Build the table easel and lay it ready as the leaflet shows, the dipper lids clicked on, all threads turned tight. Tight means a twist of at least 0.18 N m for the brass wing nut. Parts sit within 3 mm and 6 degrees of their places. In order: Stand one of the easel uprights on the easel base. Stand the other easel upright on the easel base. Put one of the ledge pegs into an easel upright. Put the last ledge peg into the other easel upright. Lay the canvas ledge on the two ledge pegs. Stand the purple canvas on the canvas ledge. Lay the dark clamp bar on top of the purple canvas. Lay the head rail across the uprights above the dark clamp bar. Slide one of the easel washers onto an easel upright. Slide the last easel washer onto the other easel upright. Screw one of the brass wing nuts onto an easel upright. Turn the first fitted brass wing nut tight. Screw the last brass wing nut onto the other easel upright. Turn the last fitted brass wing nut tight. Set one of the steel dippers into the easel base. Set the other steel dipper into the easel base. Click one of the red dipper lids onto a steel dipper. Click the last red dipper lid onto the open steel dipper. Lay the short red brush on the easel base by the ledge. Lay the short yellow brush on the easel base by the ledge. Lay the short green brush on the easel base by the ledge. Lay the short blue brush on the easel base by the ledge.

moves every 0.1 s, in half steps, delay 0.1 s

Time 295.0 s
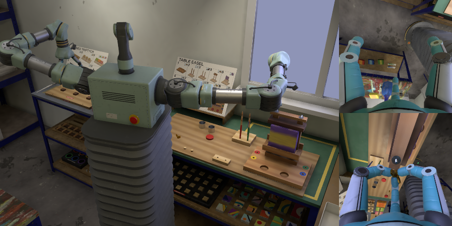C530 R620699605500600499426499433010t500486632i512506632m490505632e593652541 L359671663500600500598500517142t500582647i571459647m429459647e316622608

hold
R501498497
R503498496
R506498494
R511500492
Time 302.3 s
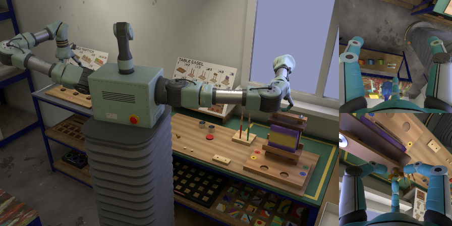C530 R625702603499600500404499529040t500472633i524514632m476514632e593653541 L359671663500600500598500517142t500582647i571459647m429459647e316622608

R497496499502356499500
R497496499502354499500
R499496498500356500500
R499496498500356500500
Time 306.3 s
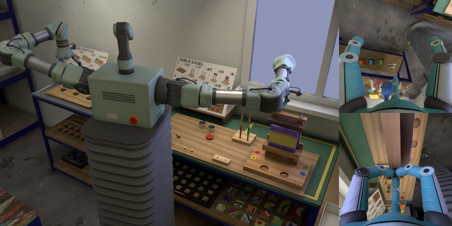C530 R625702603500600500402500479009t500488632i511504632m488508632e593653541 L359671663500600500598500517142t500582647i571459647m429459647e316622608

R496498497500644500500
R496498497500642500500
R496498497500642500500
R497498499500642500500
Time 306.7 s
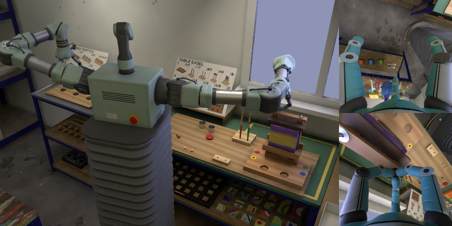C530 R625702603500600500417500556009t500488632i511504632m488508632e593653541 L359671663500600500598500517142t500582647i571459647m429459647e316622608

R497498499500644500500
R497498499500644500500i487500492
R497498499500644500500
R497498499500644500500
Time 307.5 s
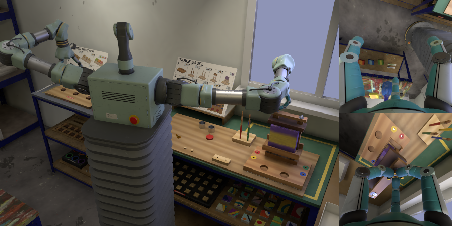C530 R624702603500600500557500582009t500488632i510504632m487508632e593654541 L359671663500600500598500517142t500582647i571459647m429459647e316622608

Rt500505497i488502494m509492493
R498498496500512500500t500504498i491502496m507493495
R499498498i491502495
Ri491501495m509494494
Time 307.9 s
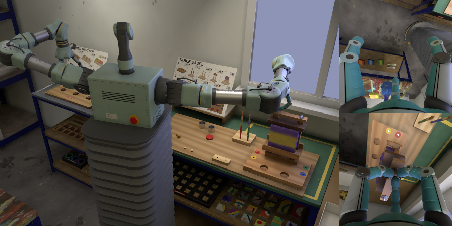C530 R624702603500600500570500572009t500489632i509505632m486507633e593654541 L359671663500600500598500517142t500582647i571459647m429459647e316622608

Rt500502498i494500496m507495495
R499498498t500501500i498500499m503498499
R499496498t500499500i501500500m499500500
Rt500498500i502501500m498501500
R499494498t500496500i503502500m497502500
Rt500496500i504503500m496502500
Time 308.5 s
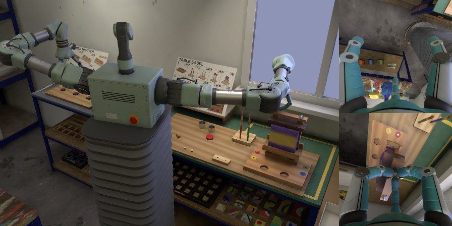C530 R624702603500600499570501572014t500486632i511506632m484508633e593654541 L359671663500600500598500517142t500582647i571459647m429459647e316622608

R499494498500492500500t500488500i511507500m491506500
R499494498500452500500t500488500i511507500
R499496498500406500500t500491501
R499496498501368502500t500496500
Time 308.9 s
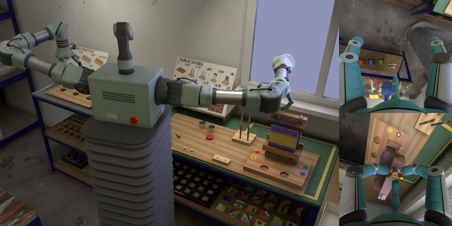C530 R624701603500600499553501585037t500473632i522513632m476514633e593654542 L359671663500600500598500517142t500582647i571459647m429459647e316622608

R499498498501352502500i502501500
R498498496500348500500
R498498496500346500500
R498498496500346500500
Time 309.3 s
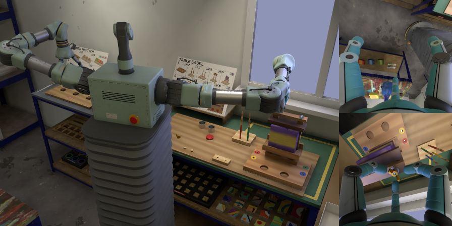C530 R624701603500600500472500596040t500472632i524514632m475514633e593654542 L359671663500600500598500517142t500582647i571459647m429459647e316622608

R499498498500344500500
R499498498500344500500
R499498498502346499500
R499498498500346500500
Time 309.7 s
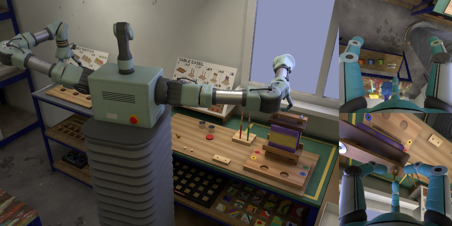C530 R625701603500600500408500540040t500472632i524514632m475514633e593654542 L359671663500600500598500517142t500582647i571459647m429459647e316622608

R499498498500346500500
R499498498500344500500
R499500498500344500500
R499500498500344500500
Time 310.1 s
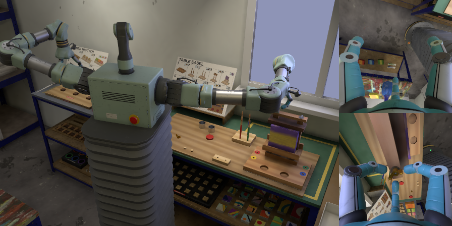C530 R625701603500600500410499456040t500472632i524514632m475514633e593654542 L359671663500600500598500517142t500582647i571459647m429459647e316622608

R499498498500346500500
R498498496500346500500
R499498498500346500500
R498498496500346500500
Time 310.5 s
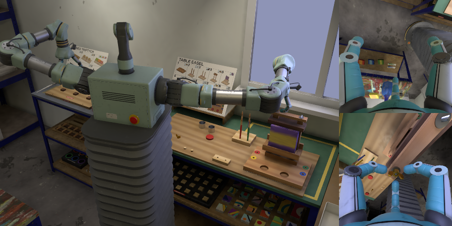C530 R625702603500600499476499403040t500472632i524514632m475514633e593654542 L359671663500600500598500517142t500582647i571459647m429459647e316622608

R499498498501346502500
R499498498501344502500
R499498498501344502500t500505500i497498500m504498499
R499498498500344500500t500506500i496498500m505497499
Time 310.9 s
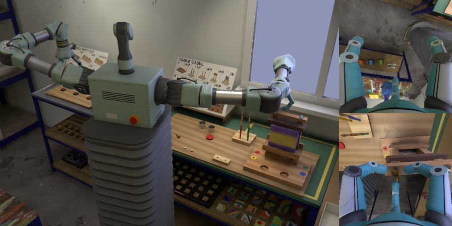C530 R625702603499600500559500419038t500473632i524514632m476514633e593654542 L359671663500600500598500517142t500582647i571459647m429459647e316622608

R499498498500354500500i496498500
R499498498500394500500t500503500i496498500m504497500
R499498498500440500500i496497500m504498500
Rt500502500i496497500m504498500
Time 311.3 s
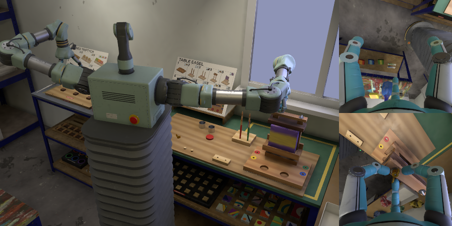C530 R625702603499600499596500473027t500478632i519511632m482511632e593654542 L359671663500600500598500517142t500582647i571459647m429459647e316622608

Rt500503500i496497500m504498500
Rt500503500i496498500m504498500
Rt500504500i496498500m504498500
Rt500504500i496498500m504498500
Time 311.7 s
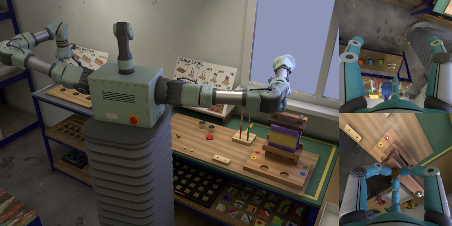C530 R625702603500600499597500476018t500482632i514508633m486508632e593654542 L359671663500600500598500517142t500582647i571459647m429459647e316622608

R496496497t500504500i496497500m504497500
Rt500504500i496497500m504497500
Rt500499500i495497500m499500500
Ri497498499
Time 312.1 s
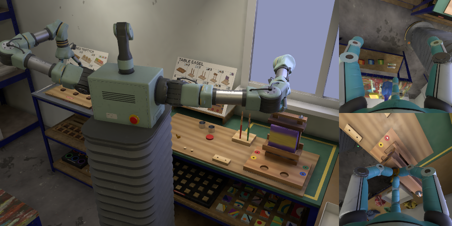C530 R625702603500600499597500476012t500485633i511507634m489507633e593654542 L359671663500600500598500517142t500582647i571459647m429459647e316622608

R497498499502524499500t500504498i495497496m505497497
R496498497502568499500t500508496i492495493m510494494
R495498496500608500500t500509495i489493491m512493492
R495498496500630500500t500505497i493496494m507494495
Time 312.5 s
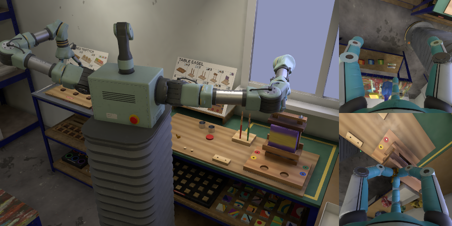C530 R625702603500600500586500449009t500486632i510505633m491508632e593654541 L360671663500600500598500517142t500582647i571459647m429459647e316622608

R496498497500638500500
R496498497500642500500t500506496i491496493m506493494
R496498497500644500500t500507496i490495493m507492494
R496498497500644500500t500508495i489495492m508491492
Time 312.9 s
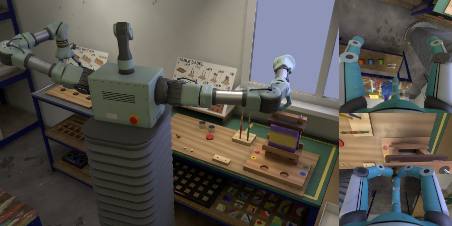C530 R625702603499600500525500403009t500486632i510505632m491508632e593654541 L359671663500600500598500517142t500582647i571459647m429459647e316622608

R496498497499644498500
R497498499499642498500
R497498499500642500500
R497498499500642500500
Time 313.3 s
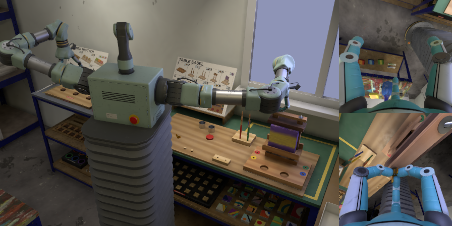C530 R624702603500600500447500415009t500486632i510506632m491508632e593654541 L359671663500600500598500517142t500582647i571459647m429459647e316622608

R497498499500644500500
R497498499500644500500
R497498499500644500500
R497498499500644500500
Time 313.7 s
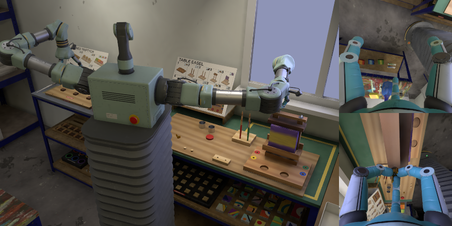C530 R624702603500600500402500479009t500486632i510506632m491508632e593654541 L359671663500600500598500517142t500582647i571459647m429459647e316622608

R498498501500644500500
R498498501500642500500
R498498501500642500500
R499498498500642500500i489496493m508490492
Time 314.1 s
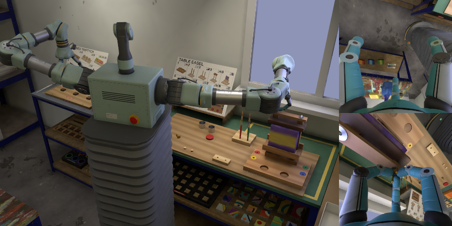C530 R624702603500600500417500556009t500486632i510506632m491507632e593654541 L359671663500600500598500517142t500582647i571459647m429459647e316622608

R499498498500644500500
R499498498501644502500
R500498500501644502500
R499498498500642500500
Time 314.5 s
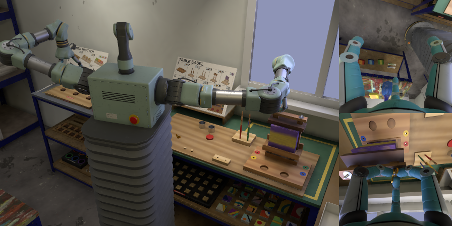C530 R624702603500600500484500599009t500486632i509506633m490507632e593654542 L359671663500600500598500517142t500582647i571459647m429459647e316622608

R499500498500642500500
R501500497500644500500
R501498497500620500500
R499498498500576500500
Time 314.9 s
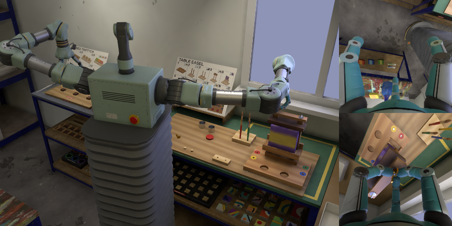C530 R625702603500600500558500582009t500486632i509506633m490507632e593655542 L359671663500600500598500517142t500582647i571459647m429459647e316622608

R498498496500536500500
hold
hold
hold
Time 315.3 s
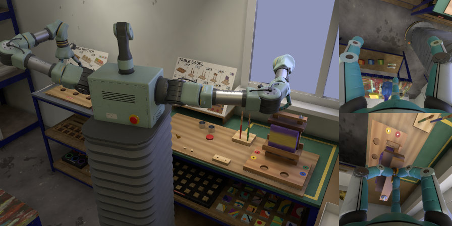C530 R625702603499600500570501572009t500486632i509506633m490507632e593655542 L359671663500600500598500517142t500582647i571459647m429459647e316622608

Rt500506496i492497495m507493494
R499496498t500502498i497499498m502497498
Rt500499500i501500500m499500500
R499494498t500498500i502501500m498501500
Rt500496500i503502500m497502500
R498494496500492500500t500495500i504502500m496502500
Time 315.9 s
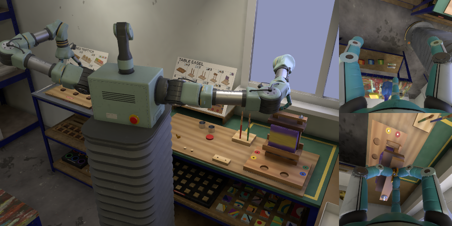C530 R625702603499600500570501572014t500483632i511507633m488509633e593655542 L359671663500600500598500517142t500582647i571459647m429459647e316622608

R498494496500452500500t500489500i512507500m488506500
R496496497500404500500t500491501i512507500m488505500
R497498499500368500500t500494500i509505500
R497498499502352499500m496501500
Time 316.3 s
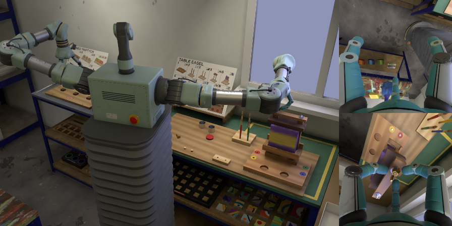C530 R625701603499600499535501593038t500473633i523513633m477514633e593655542 L359671663500600500598500517142t500582647i571459647m429459647e316622608

R499498498502348499500
R498498496500346500500
R498498496500346500500
R498498496500344500500
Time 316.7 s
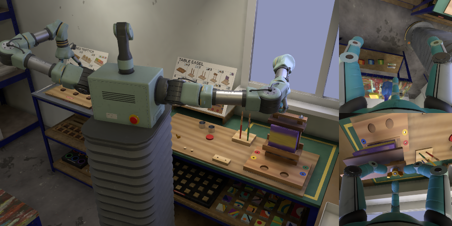C530 R625701603500600500452500588040t500472632i524514633m476514633e593654542 L359671663500600500598500517142t500582647i571459647m429459647e316622608

R496498497500344500500
R498498496500344500500
R497498499500346500500
R499498498500346500500
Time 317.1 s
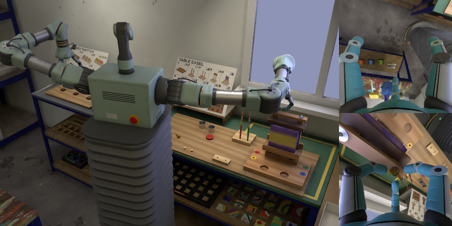C530 R625702603499600500402499519040t500472632i524514633m476514633e593654542 L359671663500600500598500517142t500582647i571459647m429459647e316622608

R497498499500346500500
R498498496500346500500
R496498497500344500500
R498498496500344500500
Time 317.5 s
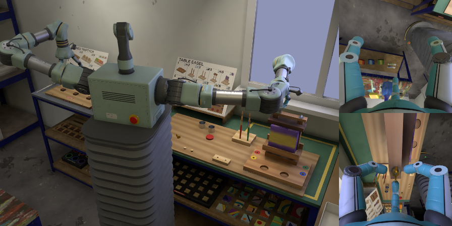C530 R625702603499600499422499438040t500472632i524514633m476514633e593654542 L359671663500600500598500517142t500582647i571459647m429459647e316622608

R498498496502344499500
R498498496502346499500
R496498497500346500500
R496500497500346500500
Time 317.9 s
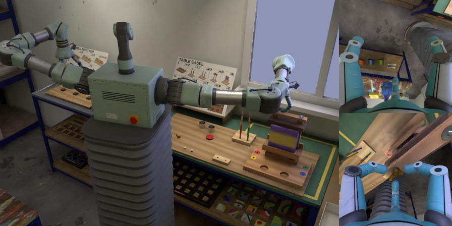C530 R625702603500600500498500400040t500472632i524514633m476514633e593654541 L359671663500600500598500517142t500582647i571459647m429459647e316622608

R497500499500346500500
R499498498501344502500t500506500i496498500m504498500
R499498498500344500500t500507500i495497500
R498498496500352500500m504498500
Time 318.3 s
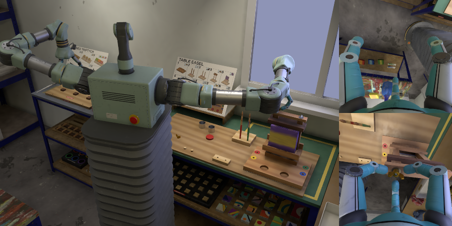C530 R624702603500600500575500434033t500477633i522513633m478513633e593654541 L359671663500600500598500517142t500582647i571459647m429459647e316622608

R496498497500394500500t500503500i495497500m504498500
R498498496500442500500t500497500i495497500m504497500
R499498498500478500500i495497500m504497500
R499498498i495497500m504497500
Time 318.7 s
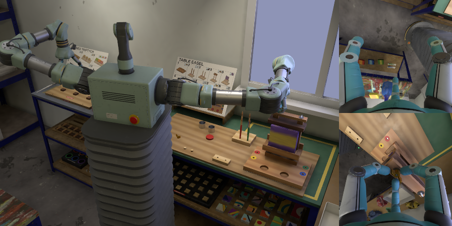C530 R624702603500600500597500475025t500476633i516509633m483510633e593654541 L359671663500600500598500517142t500582647i571459647m429459647e316622608

Ri495497500m505498500
Ri495497500m505498500
Ri500500499m505498500
Rt500502500i499499499m501500500
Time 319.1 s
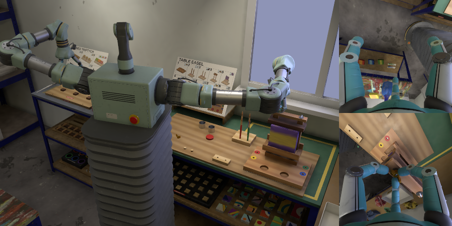C530 R625702603500600500597500475020t500475633i513507634m487507633e593654541 L360671663500600500598500517142t500582647i571459647m429459647e316622608

Rt500504499i495497497m503498497
Rt500507498i491495495m506496495
Rt500508496i488494492m510494492
Ri488494492
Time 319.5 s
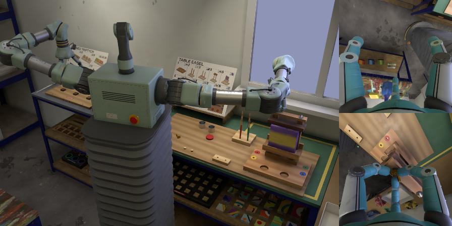C530 R625702603500600500597500475014t500480631i512506632m489505632e593654541 L360671663500600500598500517142t500582647i571459647m429459647e316622608

R496496497500528500500t500504498i490495494m508497495
R495496498500570500500t500502499i492496495m506499496
R496496500500610500500
R496496500500632500500
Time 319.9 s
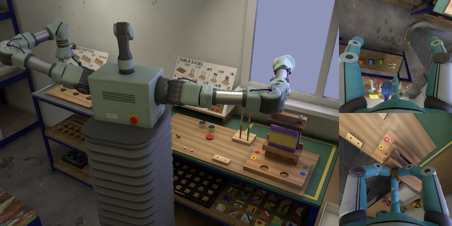C530 R624702603499600500585500448013t500481631i512506632m489505631e593654541 L360671663500600500598500517142t500582647i571459647m429459647e316622608

R496496500500640500500m506498496
R498496501500642500500t500503498i490496493m508498495
R498496501500644500500i489495492m509497494
R498496501500644500500t500504498
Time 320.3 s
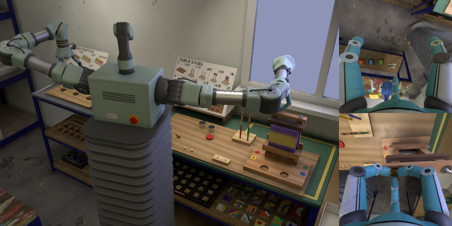C530 R624702603499600500523500403013t500481631i512506632m489504631e593654542 L360671663500600500598500517142t500582647i571459647m429459647e316622608

R497496499499644498500
R499496498499642498500
R499496498499642498500t500504497
R499496498500644500500
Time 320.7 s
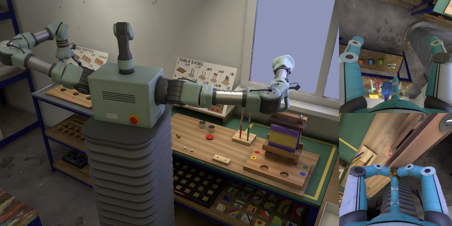C530 R624702603500600499446499416013t500481631i512505632m489504631e593655542 L360671663500600500598500517142t500582647i571459647m429459647e316622608

R499496498500644500500
R501496497500644500500
R501496497500642500500
R500496496499642498500
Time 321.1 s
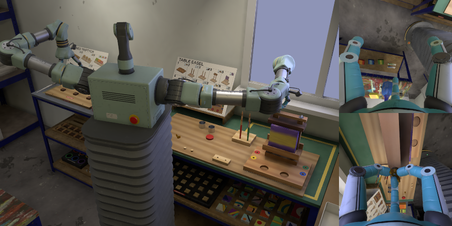C530 R625702603499600500402499481013t500481631i512505632m489504631e593655542 L360671663500600500598500517142t500582647i571459647m429459647e316622608

R498496496499644498500
R498496496499644498500
R498496496500644500500
R498496496500642500500
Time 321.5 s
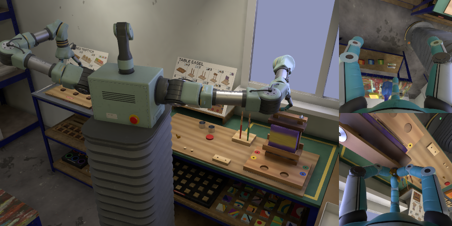C530 R625702603500600499419500558013t500481631i512505632m489504631e593655542 L359671663500600500598500517142t500582647i571459647m429459647e316622608

R498496496500642500500
R497496495500644500500
R497496495500644500500
R497496495500644500500
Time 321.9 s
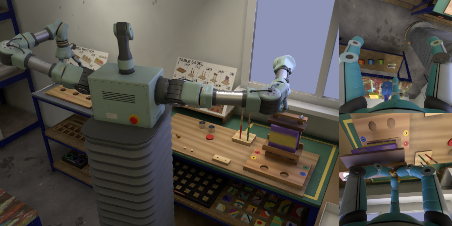C530 R625703603499600500485500599013t500481631i512505632m489504631e593655542 L360671663500600500598500517142t500582647i571459647m429459647e316622608

R495496496500642500500
R495496496500642500500e501496497
R494496497499616498500
R494496497500572500500
